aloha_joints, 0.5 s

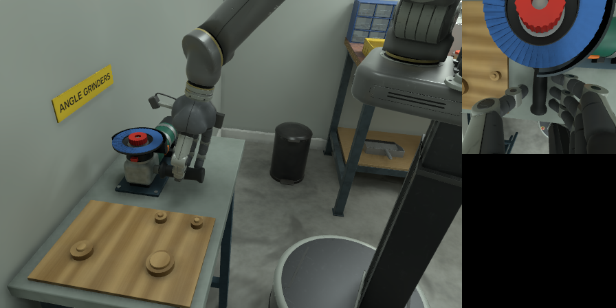R joints -81 53 -42 106 55 39 59, 453 439 72, 14 15 -98, 36 -93 -9, 41, tips 0 -33 176, 30 32 178, 0 31 178, -30 32 178. Torso joints 877. Camera 53 947 512, 40 -74 -53, -87 -50 4
[-1.414, 0.918, -0.733, 1.847, 0.954, 0.684, 1.022, 0.27, 0.000, -0.033, 0.176, 0.030, 0.032, 0.178, 0.000, 0.031, 0.178, -0.030, 0.032, 0.178, 0.877]

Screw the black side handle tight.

[-1.529, 1.003, -0.822, 1.753, 0.800, 0.770, 1.220, 0.28, 0.000, -0.034, 0.176, 0.030, 0.032, 0.178, 0.000, 0.032, 0.178, -0.030, 0.032, 0.178, 0.877]
